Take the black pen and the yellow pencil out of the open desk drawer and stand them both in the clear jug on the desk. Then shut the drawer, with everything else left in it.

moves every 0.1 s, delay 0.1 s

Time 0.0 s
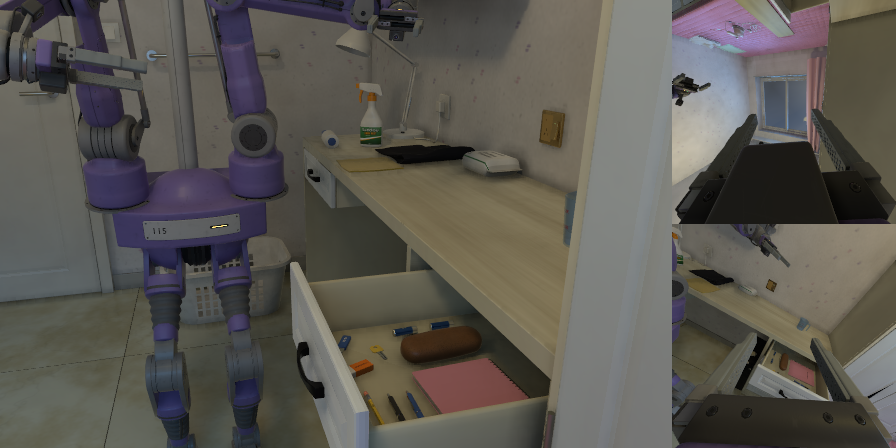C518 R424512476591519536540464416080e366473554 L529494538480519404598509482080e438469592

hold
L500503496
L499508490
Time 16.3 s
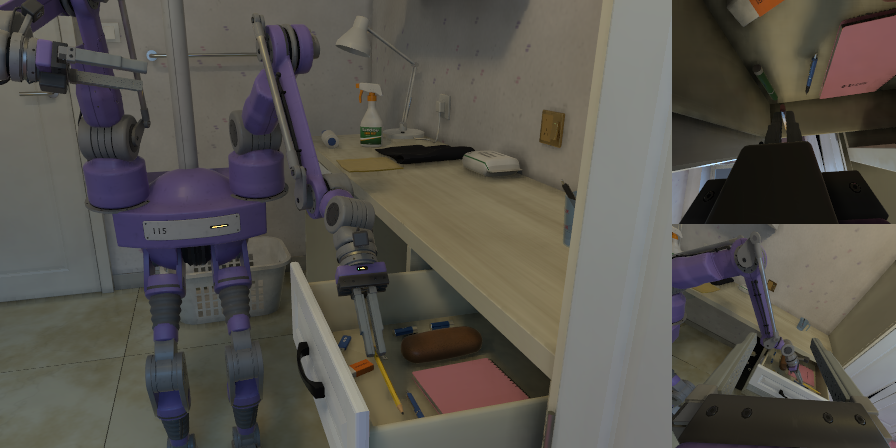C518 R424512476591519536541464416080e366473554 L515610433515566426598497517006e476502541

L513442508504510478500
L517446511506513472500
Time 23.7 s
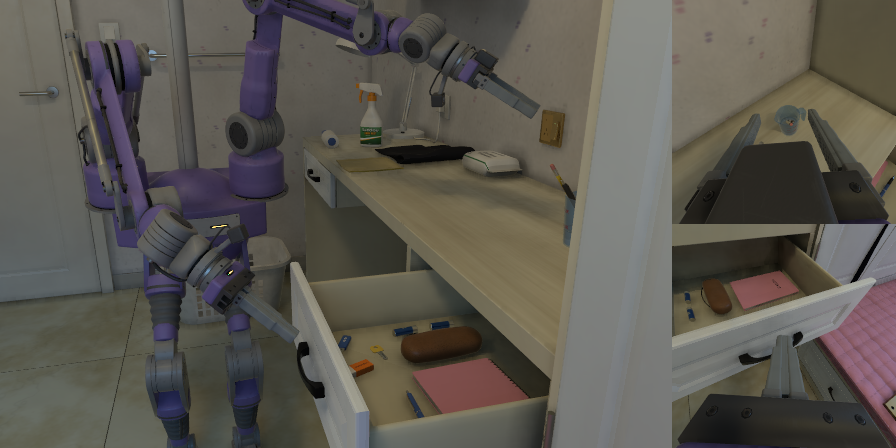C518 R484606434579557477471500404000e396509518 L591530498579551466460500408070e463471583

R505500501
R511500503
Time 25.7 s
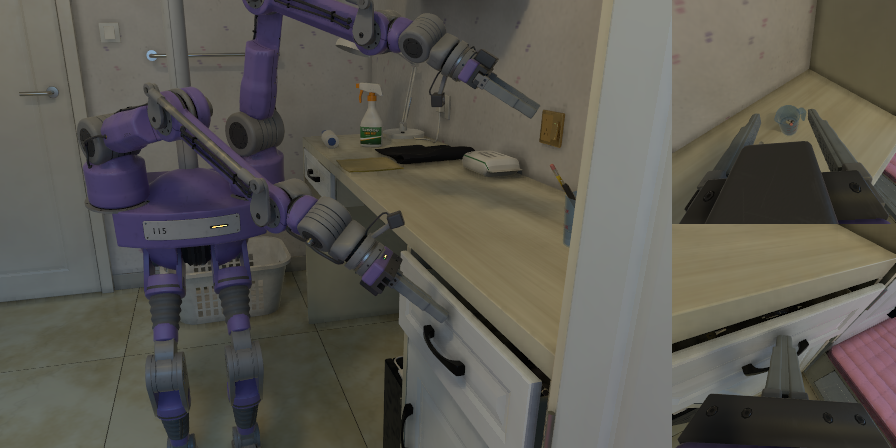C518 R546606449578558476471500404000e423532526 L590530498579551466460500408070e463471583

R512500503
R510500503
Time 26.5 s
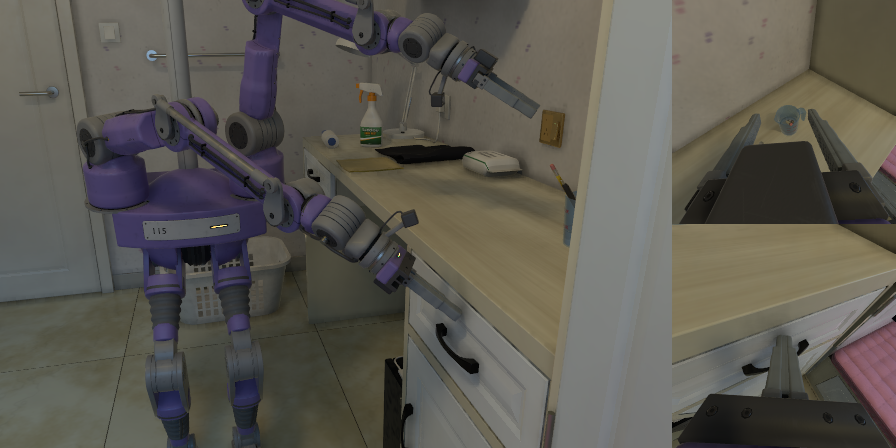C518 R550606451578558477471500404000e425537528 L590530498579551466460500408070e463471583

R474489501500500500540
R464486501500500500540
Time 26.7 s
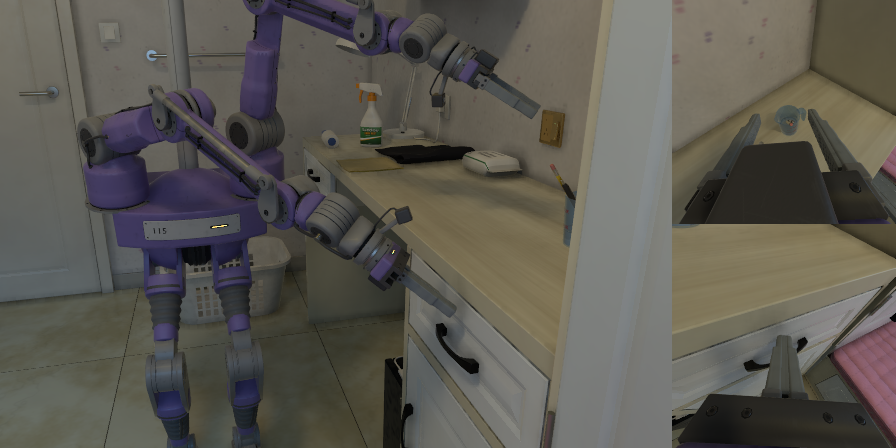C518 R547604451579557476471500404000e424533527 L591530498579551466460500408070e463471583

R460484502500500500540
R462485503500499500540
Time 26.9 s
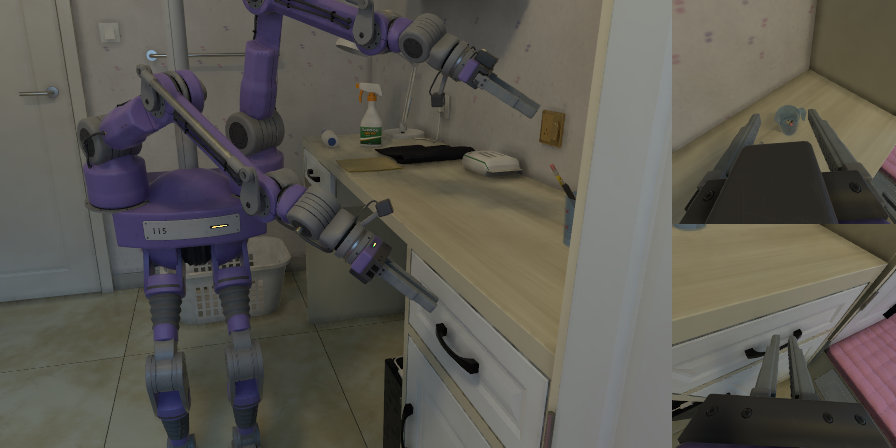C518 R540602451579557476471500404012e420524527 L591530498579551466460500408070e463471583

R470488501501499500540
R480492501501500500529
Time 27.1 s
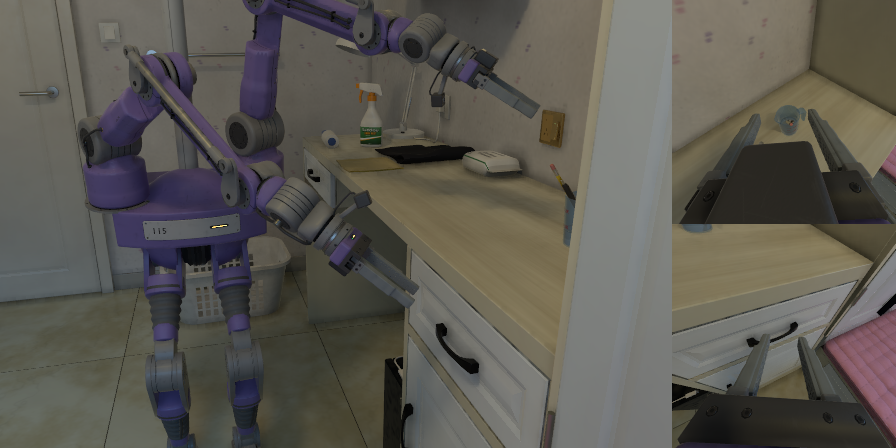C518 R530597452579557477472500404048e415515528 L591530498579551466460500408070e463471583

R490496500
hold
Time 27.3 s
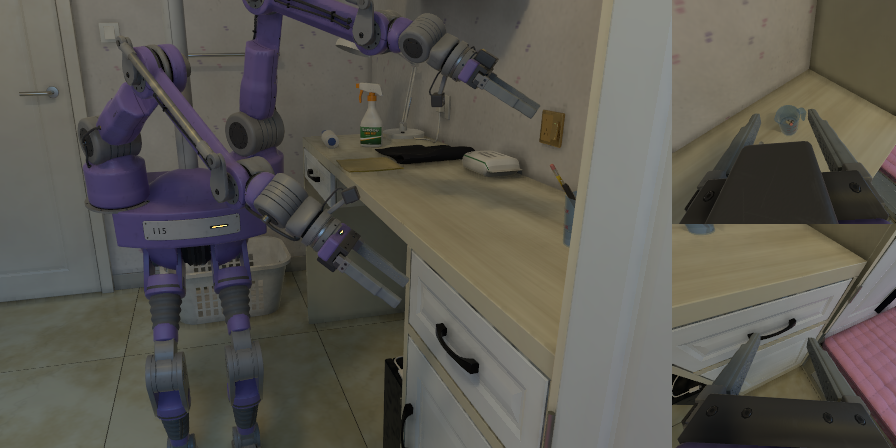C518 R526596452579557477472500404069e413512528 L591530498579551466460500408070e463471583

hold
hold
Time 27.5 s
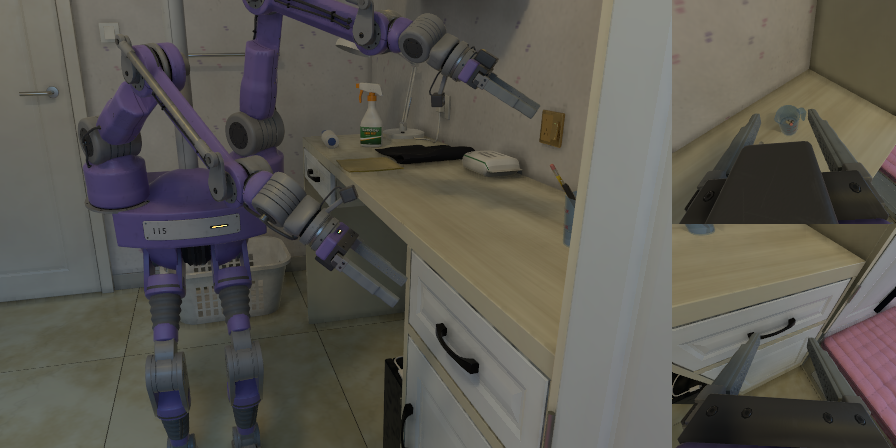C518 R526596452579557477472500404069e412511528 L591530498579551466460500408070e463471583

hold
hold
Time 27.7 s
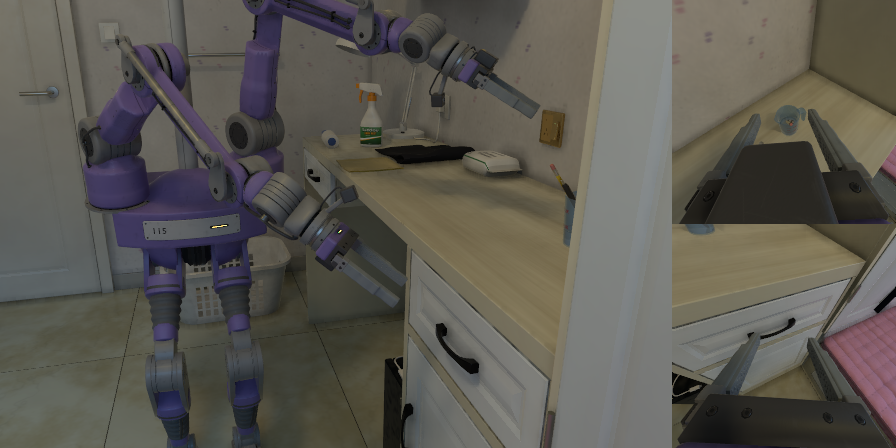C518 R526596452579557477472500404069e412511528 L591530498579551466460500408070e463471583

hold
hold
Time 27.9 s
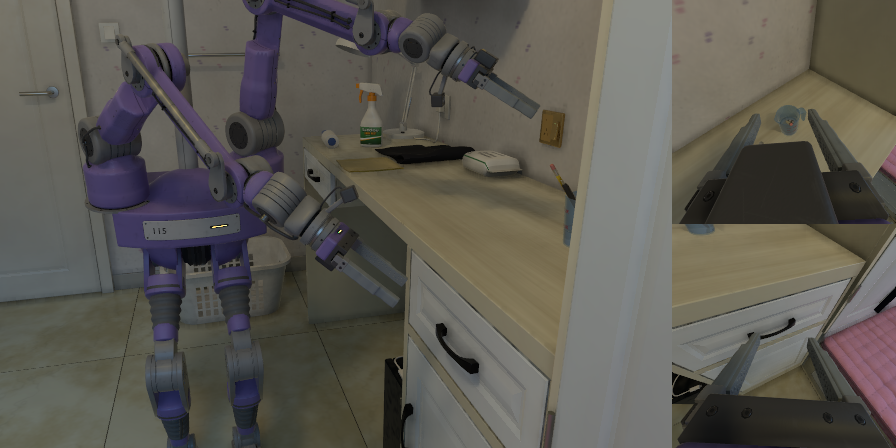C518 R526596452579557477472500404069e412511528 L591530498579551466460500408070e463471583

hold
hold
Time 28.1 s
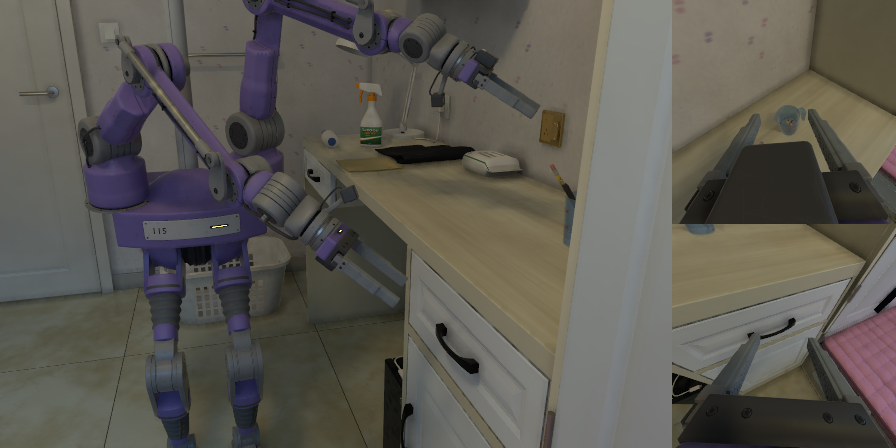C518 R526596452579557477472500404069e412511528 L591530498579551466460500408070e463471583

hold
hold
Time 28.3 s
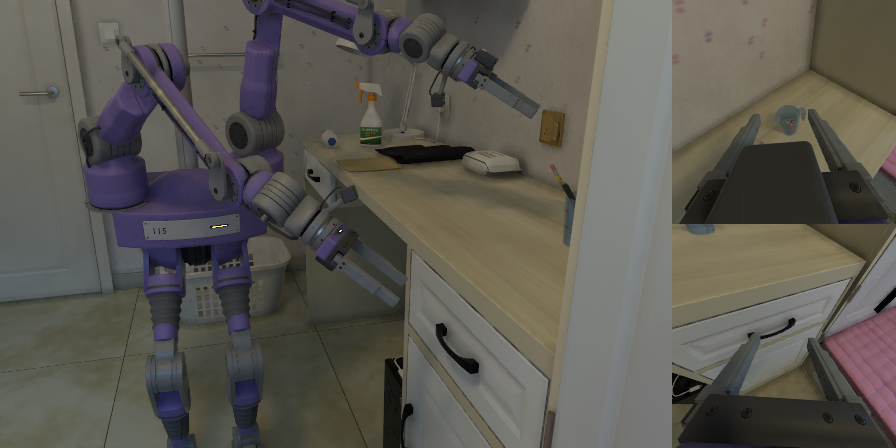C518 R526596452579557477472500404069e412511528 L591530498579551466460500408070e463471583

hold
hold
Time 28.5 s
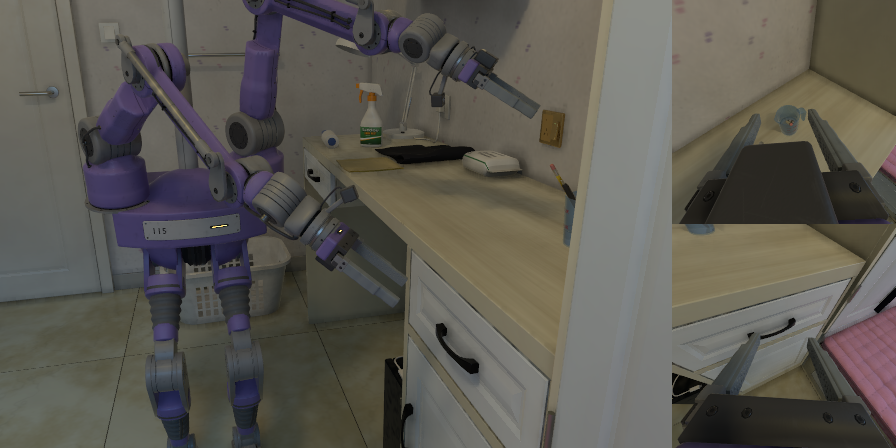C518 R526596452579557477472500404069e412511528 L591530498579551466460500408070e463471583

hold
hold
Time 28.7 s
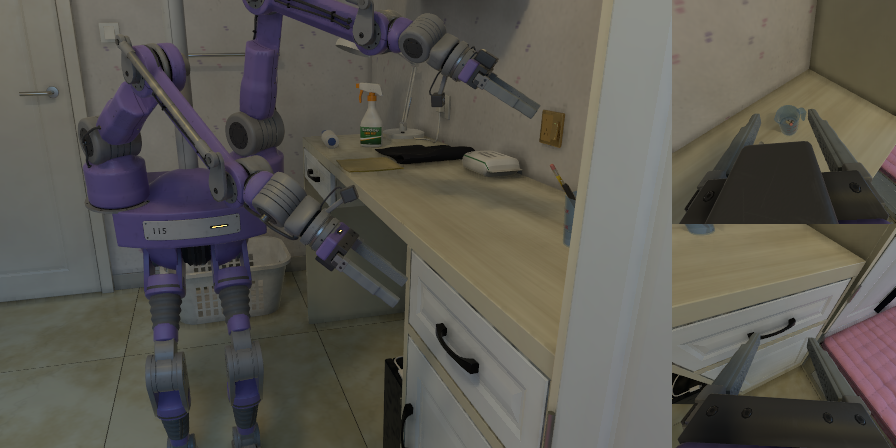C518 R526596452579557477472500404069e412511528 L591530498579551466460500408070e463471583

done
